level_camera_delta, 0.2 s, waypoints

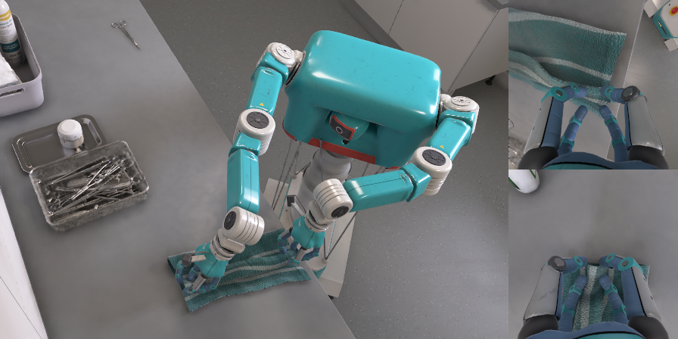R -5 1090 465, -49 82 -29, 13 40 91, 29, tips 0 -21 123, 20 0 123, 0 22 123, -22 0 123. L 243 1084 556, -23 96 -15, 20 20 96, 31, tips 0 22 123, 22 0 122, 0 -22 122, -22 0 123. Camera 2030, 11 80 59, 99 -13 0

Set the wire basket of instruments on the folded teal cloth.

R501499500500500500499t500500500i501500500m500500500r501500500 L500499500500500500495t500496498i495500499m500504499r505500498
